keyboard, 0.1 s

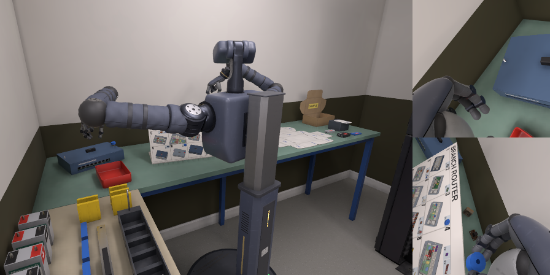R 49 213 1465, 0 100 0, -98 0 20, 19, tips 15 29 124, 24 64 125, 6 62 125, -10 43 56, -22 42 51. L -528 345 1078, 5 100 2, 99 -5 9, 30, tips 15 -24 124, 24 -70 125, 6 -70 125, -10 -40 66, -21 -39 59. Base. Camera 547, 0 31 95, 100 -1 0

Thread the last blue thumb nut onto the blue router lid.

R> x15 B 0 0 2.8
